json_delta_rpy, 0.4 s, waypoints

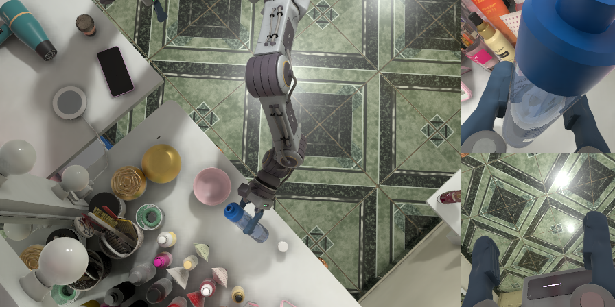R 308 45 321, 0 0 -100, 0 -100 0, 72. L 461 565 127, 88 33 -34, 5 -78 -62, 39. Base. Camera 496 557 1378, -10 -12 -99, -77 64 0

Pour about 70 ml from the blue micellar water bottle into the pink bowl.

{"right": {"position": {"x": 0.0, "y": 0.1, "z": 0.0}}, "left": {"position": {"x": -3.2, "y": -20.5, "z": -14.7}, "rotation": {"roll": 13.1, "pitch": 5.5, "yaw": -4.8}, "grip": 0.52}, "base": {"forward": -0.6, "left": -0.2, "turn_left": 0.0}}
